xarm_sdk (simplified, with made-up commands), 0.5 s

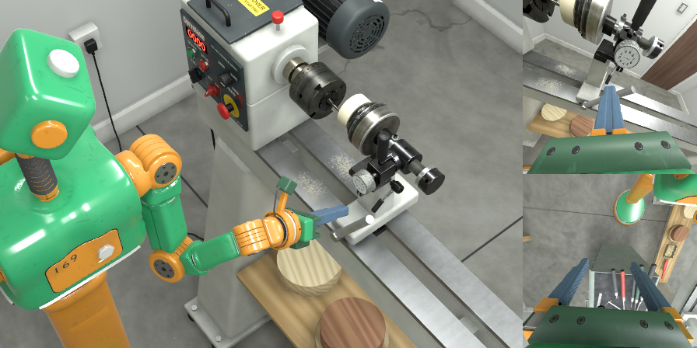R 273 -234 1307, 0 0 -100, 0 100 0, 80. L 251 449 1072, -1 88 -47, 88 23 42, 0. Camera 927 -169 2422, -50 33 -80, 60 80 -4
right.set_servo_cartesian([272.8, -233.9, 1306.9, 180.0, -0.1, 180.0])
right.set_gripper_position(850)
left.set_servo_cartesian([250.7, 449.3, 1072.4, 138.0, -51.1, 139.7])
left.set_gripper_position(0)

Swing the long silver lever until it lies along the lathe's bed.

right.set_servo_cartesian([272.9, -233.2, 1307.0, 180.0, 0.0, 180.0])
left.set_servo_cartesian([272.9, 494.7, 1042.8, 136.7, -50.2, 140.8])
